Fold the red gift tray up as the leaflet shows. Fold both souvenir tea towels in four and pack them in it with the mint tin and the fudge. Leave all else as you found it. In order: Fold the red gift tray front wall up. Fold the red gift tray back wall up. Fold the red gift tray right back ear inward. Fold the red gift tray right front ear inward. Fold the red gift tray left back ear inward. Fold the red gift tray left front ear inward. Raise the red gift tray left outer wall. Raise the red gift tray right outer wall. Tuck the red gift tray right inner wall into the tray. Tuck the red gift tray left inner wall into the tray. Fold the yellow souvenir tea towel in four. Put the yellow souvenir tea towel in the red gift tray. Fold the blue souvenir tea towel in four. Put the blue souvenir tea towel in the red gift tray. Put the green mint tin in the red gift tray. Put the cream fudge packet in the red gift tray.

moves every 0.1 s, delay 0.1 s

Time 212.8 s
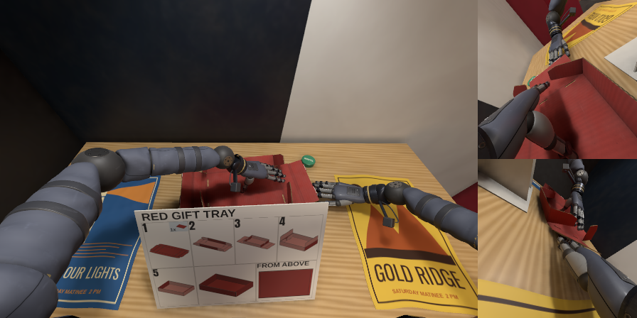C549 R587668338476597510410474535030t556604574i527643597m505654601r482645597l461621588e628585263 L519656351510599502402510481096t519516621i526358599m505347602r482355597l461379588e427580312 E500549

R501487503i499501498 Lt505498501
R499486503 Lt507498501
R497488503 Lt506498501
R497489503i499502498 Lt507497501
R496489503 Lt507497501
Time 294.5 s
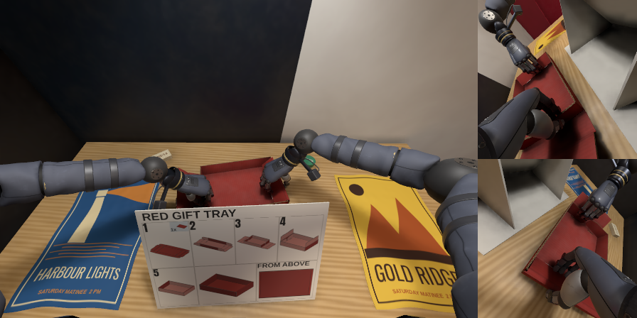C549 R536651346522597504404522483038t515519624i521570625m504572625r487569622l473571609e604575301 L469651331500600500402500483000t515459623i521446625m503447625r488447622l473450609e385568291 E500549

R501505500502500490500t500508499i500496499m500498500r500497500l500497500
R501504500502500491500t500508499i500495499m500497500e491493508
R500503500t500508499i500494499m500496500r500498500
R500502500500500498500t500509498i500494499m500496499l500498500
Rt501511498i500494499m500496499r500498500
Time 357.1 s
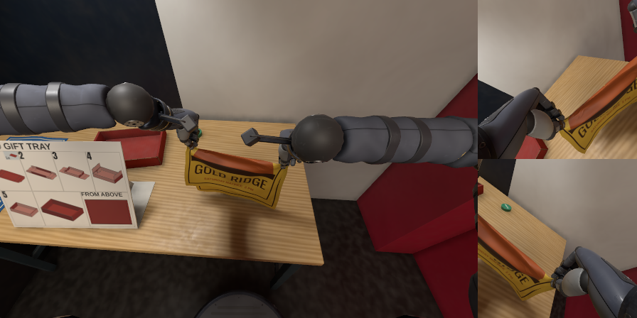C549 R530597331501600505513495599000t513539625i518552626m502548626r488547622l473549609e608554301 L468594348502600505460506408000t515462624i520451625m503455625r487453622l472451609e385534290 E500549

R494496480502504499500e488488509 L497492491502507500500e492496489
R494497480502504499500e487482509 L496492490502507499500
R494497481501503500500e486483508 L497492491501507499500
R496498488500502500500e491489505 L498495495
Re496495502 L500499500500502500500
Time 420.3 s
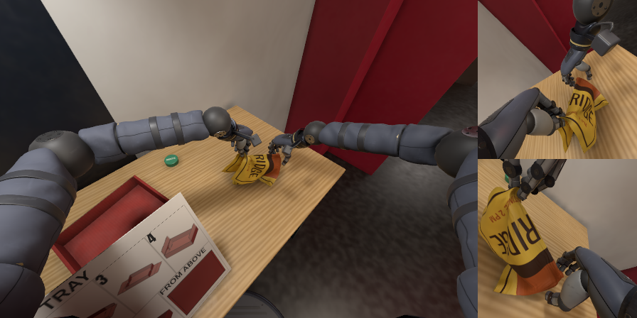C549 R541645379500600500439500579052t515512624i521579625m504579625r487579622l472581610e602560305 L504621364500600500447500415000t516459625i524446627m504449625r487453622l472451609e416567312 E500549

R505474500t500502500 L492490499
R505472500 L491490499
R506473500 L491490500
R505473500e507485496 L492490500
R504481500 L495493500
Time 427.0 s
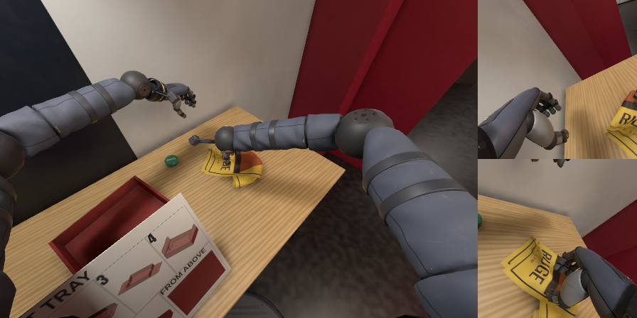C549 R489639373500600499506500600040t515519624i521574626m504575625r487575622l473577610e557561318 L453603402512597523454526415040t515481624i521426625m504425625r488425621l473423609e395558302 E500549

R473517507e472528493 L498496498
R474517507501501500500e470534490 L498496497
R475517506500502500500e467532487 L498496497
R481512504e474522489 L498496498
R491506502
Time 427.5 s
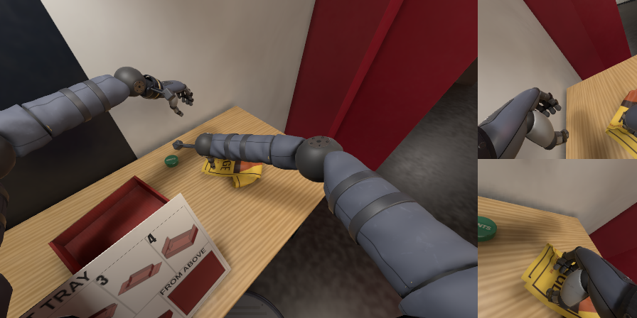C549 R475648377500600500509500600040t515519624i521574626m504575625r487575622l473577610e540575314 L451600401512597523454526415040t515481624i521426625m504425625r488425621l473423609e393557301 E500549

R499501501501500500500
hold
hold
hold
R500504500
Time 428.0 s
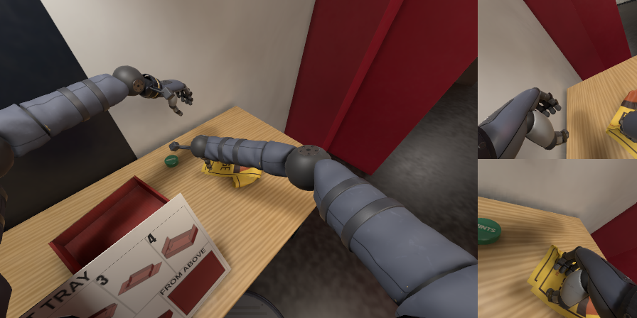C549 R473650377500600500509500600040t515519624i521574626m504575625r487575622l473577610e537578312 L451600401512597523454526415040t515481624i521426625m504425625r488425621l473423609e393557301 E500549

R500508500500501500500e497509496
R501511499e497512495
R501511500500501500500e497511495
R501510500e497510495 L500500499
R501509500500501500500e497509495
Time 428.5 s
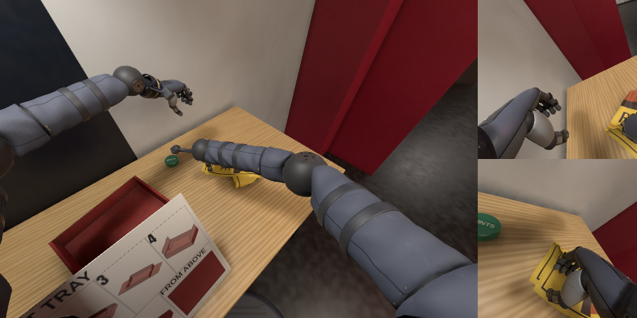C549 R473654377500600500510500599040t515519624i521574626m504575625r487575622l473577610e536582310 L451600401512597523454526415040t515481624i521426625m504425625r488425621l473423609e393557301 E500549

R501506499
hold
hold
hold
Rt500505500i500494500m500495500r500494500l500496500
hold
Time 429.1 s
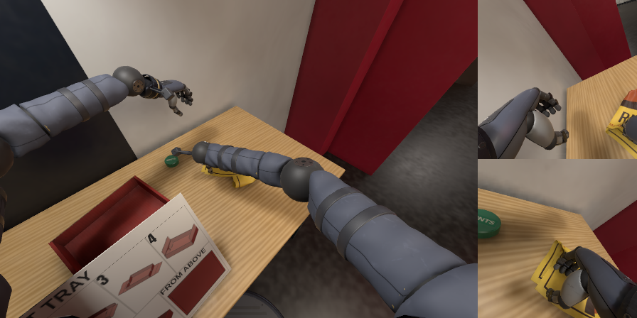C549 R473657377500600500511500599040t515519624i521574626m504575625r487575622l473577610e535584309 L451600401512597523454526415040t515481624i521426625m504425625r488425621l473423609e393557301 E500549

Rr500494500
Rt500504500i500494500m500495500r500494500l500496500
Rt500504500i500494500r500494500l500496500
Rt500504500i500494500m500495500r500494500l500496500
Rt500504500i500493499m500495500r500494500l500495500
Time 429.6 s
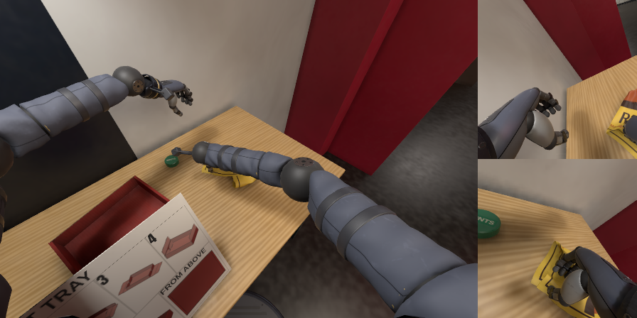C549 R473656377500600500511500599027t515525624i521567626m504567625r487566622l473571610e535584309 L451600401512597523454526415040t515481624i521426625m504425625r488425621l473423609e393557301 E500549

Rt500504500i500493499m500495500r500494500l500495500
Rt500505500i500493500m500495500r500494500l500495500
Rt500505500i500495500m500495500r500494499l500494500
Rt500505500i500495500m500495500r500494499l500494500
Rt500506500i500493500m500495500r500494500l500494500
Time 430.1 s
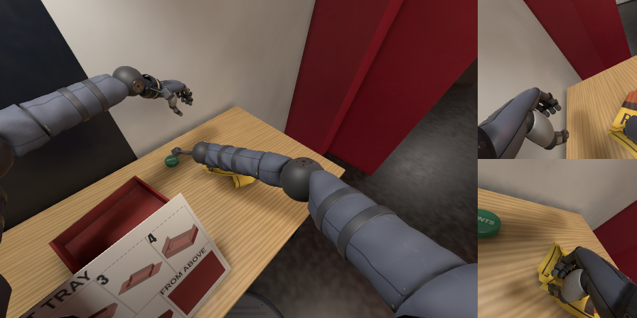C549 R473656377500600500511500599015t515530625i521559626m504561625r487557622l473564610e535584309 L451600401512597523454526415040t515481624i521426625m504425625r488425621l473423609e393557301 E500549

R500502500t500506500m500495500r500495500l500494500
Rt501507500i500493500m500494500r500495500l500494500
Rt501507499i500492498m500494499r501495500l500494500
Rt501508499m500494499l500494500
Rt501504499m500494499l500494499
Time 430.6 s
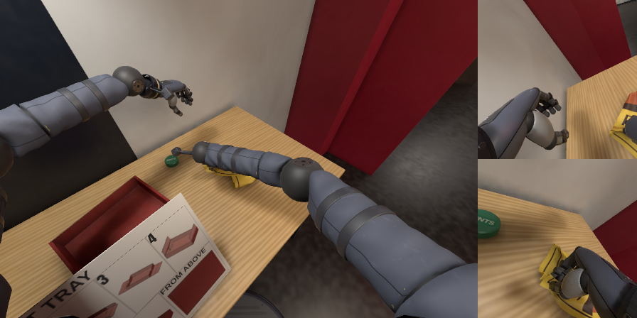C549 R473656377500600500511500599003t514535625i521551626m504554626r487549622l473555610e535584309 L451600401512597523454526415040t515481624i521426625m504425625r488425621l473423609e393557301 E500549

Ri499498499m501494499
Rt501509498i499496499m501498499
Rt502523492i498489496m501495497
Rt504536484i498483492m501492495
Rt505539480i498478490m501490494
hold
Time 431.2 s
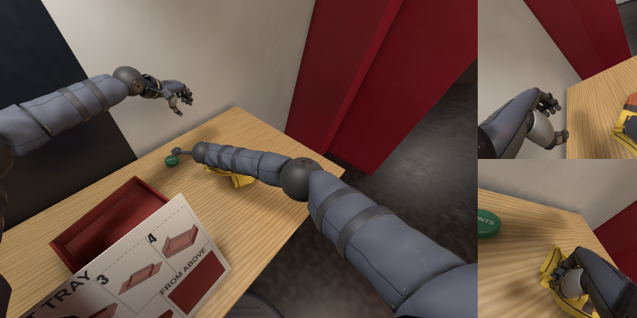C549 R473656377500600500511500599000t514537625i521551626m504552626r488547622l473549609e535584309 L451600401512597523454526415040t515481624i521426625m504425625r488425621l473423609e393557301 E500549

hold
hold
hold
R501501500t505538480m500490495
R501495500
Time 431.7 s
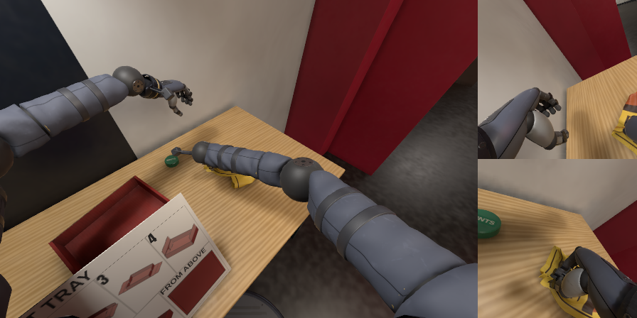C549 R473656377500600500511500599000t515537625i521550626m505551625r488547622l473549609e535584309 L451600401512597523454526415040t515481624i521426625m504425625r488425621l473423609e393557301 E500549

R501488500e507501501
R503478499
R507470497
R509466496
R508469496
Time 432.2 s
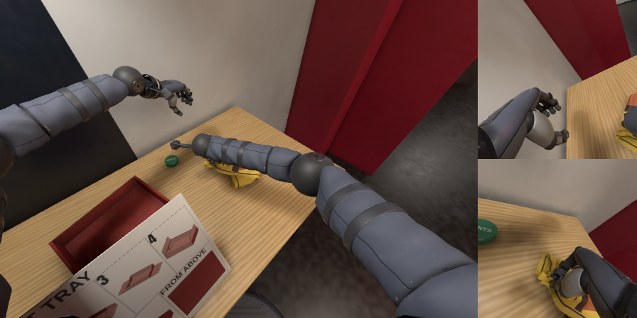C549 R476644376500600500511500599000t515538625i521550626m506551625r488547622l473549609e543581312 L451600401512597523454526415040t515481624i521426625m504425625r488425621l473423609e393557301 E500549

R504481498
hold
R500500500
hold
Rt505538481
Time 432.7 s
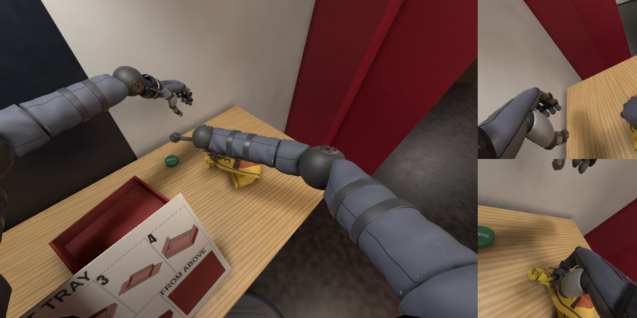C549 R477639376500600500511500599000t515538625i521550626m506551625r488547622l473549609e545579313 L451600401512597523454526415040t515481624i521426625m504425625r488425621l473423609e393557301 E500549

hold
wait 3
R496506497
R491511495
R488513494
R488513495
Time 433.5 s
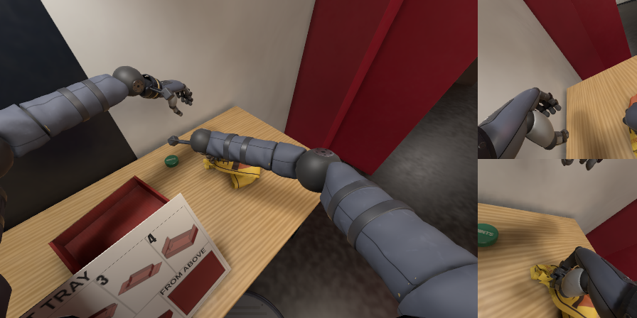C549 R474643374500600500511500599000t515538625i521551626m506551625r488547622l473549609e543581313 L451600401512597523454526415040t515481624i521426625m504425625r488425621l473423609e393557301 E500549

R491515496
R495518497
R498519499
R498518499e493505496
R499511499
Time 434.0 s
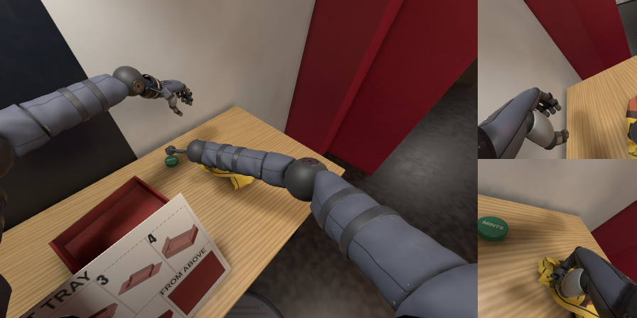C549 R471652373500600500511500599000t515538625i521551626m506551625r488547622l473549609e538585310 L451600401512597523454526415040t515481624i521426625m504425625r488425621l473423609e393557301 E500549

R499503500
hold
hold
Rt505537481
Rt503525488i499489495m499498497r499507501l498506502
Rt501501498i500508500m498512500r499516501l498516502
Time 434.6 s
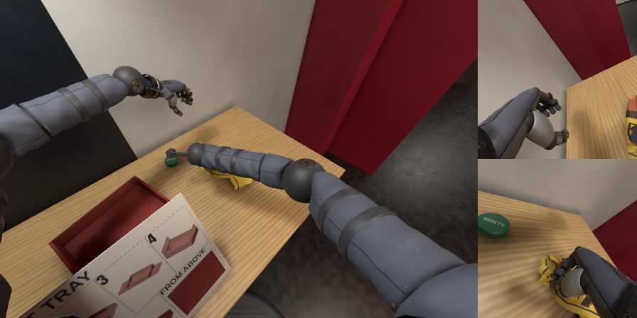C549 R470653373500600500511500599000t515538625i521551626m505551625r488547622l473549609e536585309 L451600401512597523454526415040t515481624i521426625m504425625r488425621l473423609e393557301 E500549

Rt501483500i500520501m499521501r499524500l499523501
Rt501478500i501522499m499518500r501517499l501523499
Rt501478501i500519499m500514500l502514498
Rt500491500i500508499r500507499
Rt500498500i500501500m500503500
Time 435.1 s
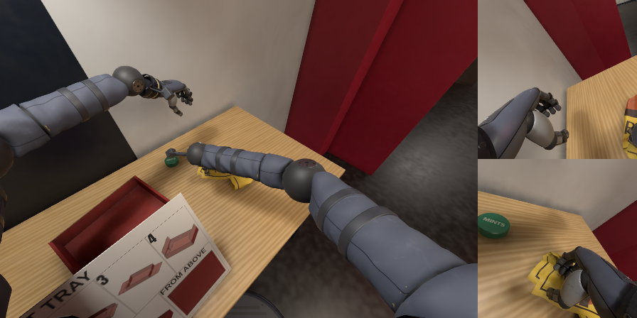C549 R470653373500600500511500599040t515519624i521575625m504573625r488570622l472576609e536585309 L451600401512597523454526415040t515481624i521426625m504425625r488425621l473423609e393557301 E500549

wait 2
Rt500501500
R500499499
hold
R500499500
R500499500
R500498500
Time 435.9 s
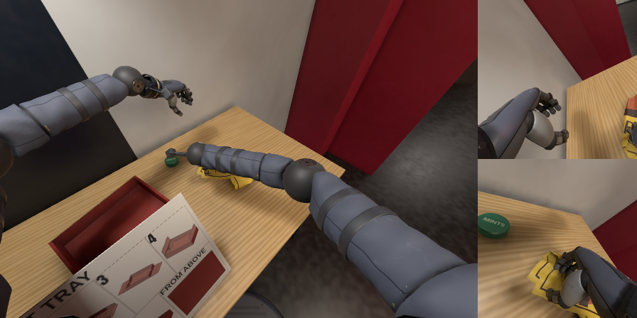C549 R470653373500600500511500599040t515519624i521574626m504575625r487575621l473577609e537585309 L451600401512597523454526415040t515481624i521426625m504425625r488425621l473423609e393557301 E500549

R500497500
R499491500
R498483501
R497479501
R498480501
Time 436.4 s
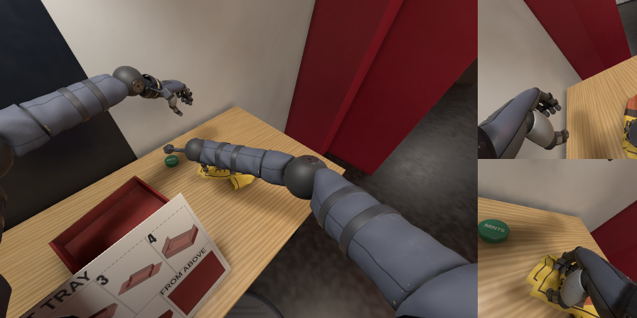C549 R470648373500600500511500599040t515519624i521574626m504575625r487575621l473577609e537584310 L451600401512597523454526415040t515481624i521426625m504425625r488425621l473423609e393557301 E500549

R499488501
R500496500
hold
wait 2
Rt500497501i500505501m500495498r500499500
Rt500487502i498515502m501481487r501488495l501494500
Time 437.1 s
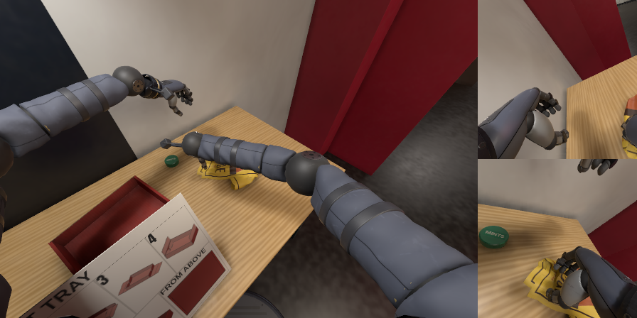C549 R469644373500600500511500599040t515519624i521574626m504575625r487575621l473577609e538581311 L451600401512597523454526415040t515481624i521426625m504425625r488425621l473423609e393557301 E500549

Rt500477501i496525500m501473470r502468475l504474490
Rt500473498i495525497m502475456r503466455l506464473
Rt500480497i496517496r502480457l505469458
Rm501496479r501494472l502486463
Rm501500492l500498477
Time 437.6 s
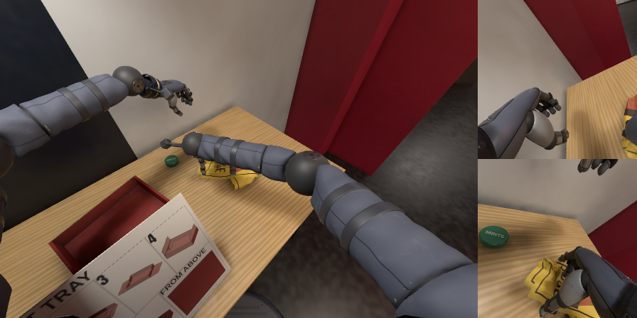C549 R469644373500600500511500599069t515490624i516603625m506544580r490540576l479538575e538581311 L451600401512597523454526415040t515481624i521426625m504425625r488425621l473423609e393557301 E500549

Rm500500496r500500497l500501493
R500500500t500508501i500496501r500501495l501501496
R499501501501501503500t500517502i500489502r500501496
R497501501501502506500t500516501i500489501
R497501502501502507500t500512500i500486500
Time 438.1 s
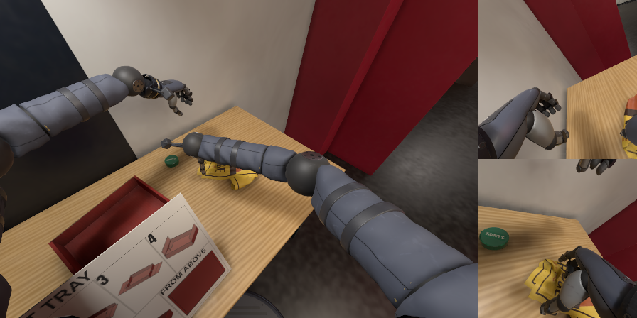C549 R469644373497600501512500599057t515499625i515598625m506544574r490540567l479539560e538582311 L451600401512597523454526415040t515481624i521426625m504425625r488425621l473423609e393557301 E500549

R497501502501502507500t500510500i500489500
R496502502501502507500t500514500i500488500
R496502502501502507500t500515500i500487500
R496501502501502507500i500488500
R496501501501502507500t500500499i500497500
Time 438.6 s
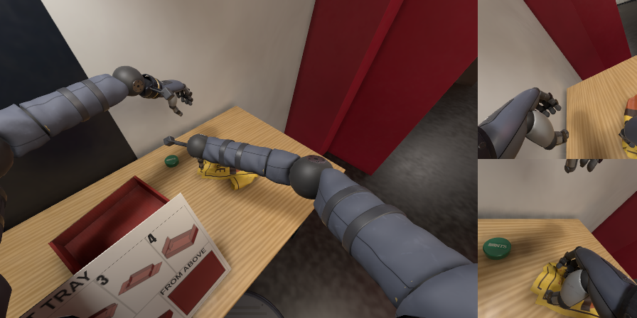C549 R466645375483599503516500599026t515520625i515577625m506544574r490540566l479539560e541585311 L451600401512597523454526415040t515481624i521426625m504425625r488425621l473423609e393557301 E500549

R496501501501502507500t501511498i501487498m500500498r500500498l500500498e505502500
R497502502502502507500t500499500i500498500m501500500r500500499l499500500e505502500
R497501502502502507500t501512498i501486498m500500499r500500498l500500499
R496502501501501506500t499497501i499502501m500500501r500500501l500500501
R498503501500501504500t500509498i500491498m500500499r500500499l501500500
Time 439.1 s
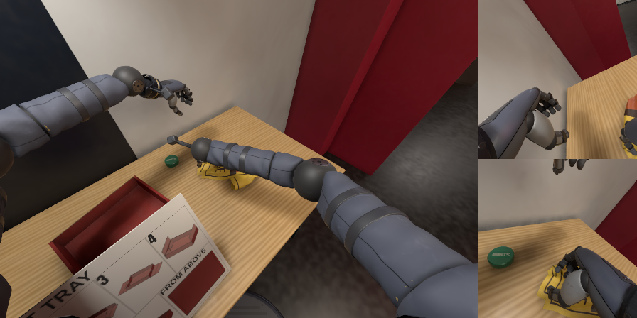C549 R463645376472596506520500598014t516526623i516567625m506543573r490540565l478539559e543586310 L451600401512597523454526415040t515481624i521426625m504425625r488425621l473423609e393557301 E500549

R499504501t499495501i499506501m500500501r500500501l500500501
R500505500
R500505500i499506501
R501505500
R500504500
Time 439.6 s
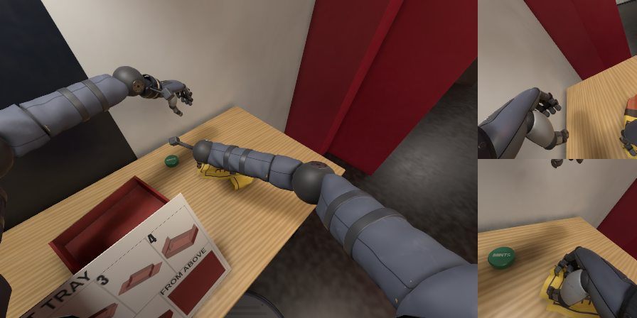C549 R463648376470595506520500598020t515523624i515571625m506543574r490540566l478539560e542588310 L451600401512597523454526415040t515481624i521426625m504425625r488425621l473423609e393557301 E500549

R500505499
R500505499
R500505500
R500505500
R500505500
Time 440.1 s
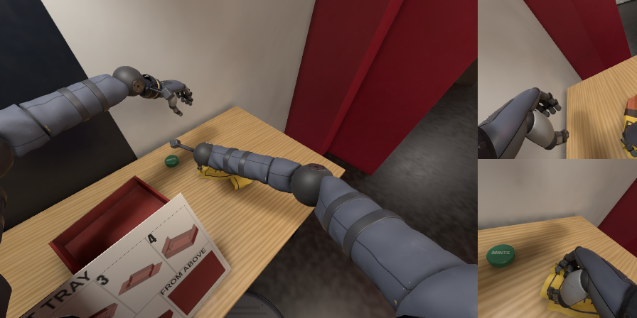C549 R463651376470595506520500598020t515522624i515571625m506543574r490540566l478539560e542589309 L451600401512597523454526415040t515481624i521426625m504425625r488425621l473423609e393557301 E500549

R500504500
hold
hold
hold
R500503500501501500500
R501507500501502500500
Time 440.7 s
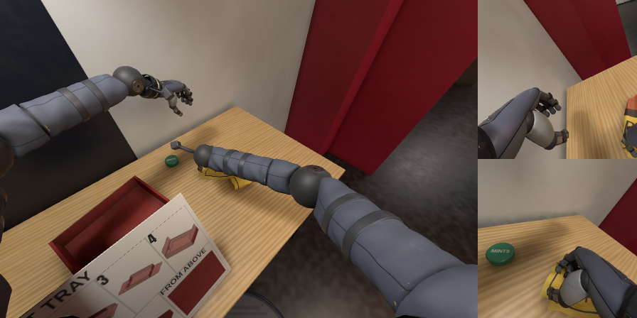C549 R463652376470595507521500598020t515522624i515571625m506543574r490540566l478539560e541590308 L451600401512597523454526415040t515481624i521426625m504425625r488425621l473423609e393557301 E500549

R501509499501502500500
R501508500502502499500
R500509500501502499500
R501508499501502500500
R500505499
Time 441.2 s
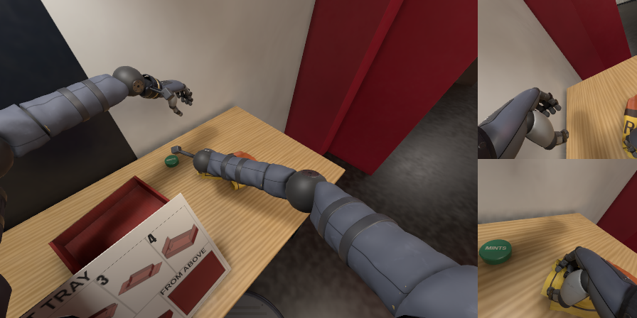C549 R463657376470595510524498597020t515523624i515571625m506543574r490540566l478539560e539592307 L451600401512597523454526415040t515481624i521426625m504425625r488425621l473423609e393557301 E500549

hold
R500503500
hold
Rt500503500i500497500
Rt500504500i500496500
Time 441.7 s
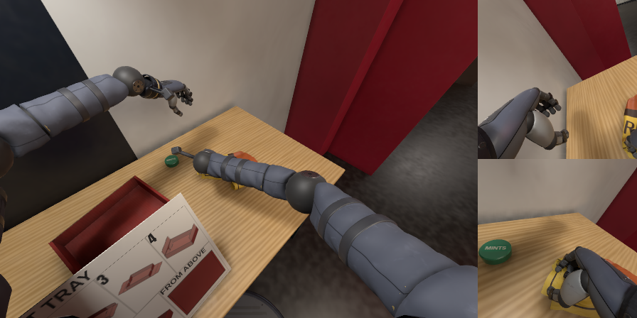C549 R463657376470595510525498597019t515523624i515571625m506543574r490540566l478539560e539592307 L451600401512597523454526415040t515481624i521426625m504425625r488425621l473423609e393557301 E500549

Ri500496500
Rt500504500i500495500
Rt500504500i500495500
Ri500495500
Rt500499500i501495500
